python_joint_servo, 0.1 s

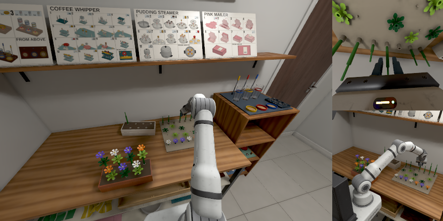R joints 20 54 67 28 38 -56, 808 -208 137, 48 13 -87, -28 96 -1, 26. Torso joints 536. Base. Camera 10 131 765, 81 -18 -56, -21 -98 0
arm.servo_j([0.354, 0.946, 1.166, 0.493, 0.656, -0.980])
arm.gripper.move(0.026)
torso.move(0.536)
base.move(0.000, 0.000, 0.000)

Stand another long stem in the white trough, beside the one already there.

arm.servo_j([0.352, 0.951, 1.157, 0.490, 0.655, -0.975])
